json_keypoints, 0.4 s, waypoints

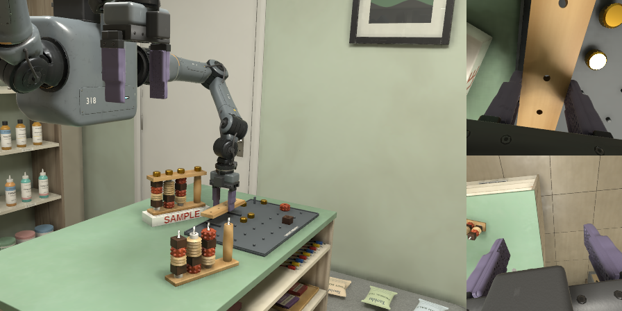R 510 -428 515, 0 0 -100, 0 -100 0, 94. L 254 400 64, 0 0 -100, 99 -10 0, 52. Base. Camera 926 -977 563, -41 89 -20, 90 43 4
{"right": {"points": [510.4, -427.8, 634.7, 510.4, -370.7, 514.7, 510.3, -484.7, 514.6]}, "left": {"points": [253.5, 400.5, 183.6, 289.5, 396.5, 63.7, 218.2, 403.8, 63.4]}, "base": [0.0, 0.0, 0.000]}

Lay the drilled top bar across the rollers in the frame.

{"right": {"points": [510.6, -428.1, 635.0, 510.6, -371.2, 515.0, 510.6, -485.2, 515.1]}, "left": {"points": [267.4, 273.1, 254.9, 297.3, 265.2, 134.9, 237.6, 280.8, 134.9]}, "base": [-0.2, -0.2, 0.000]}
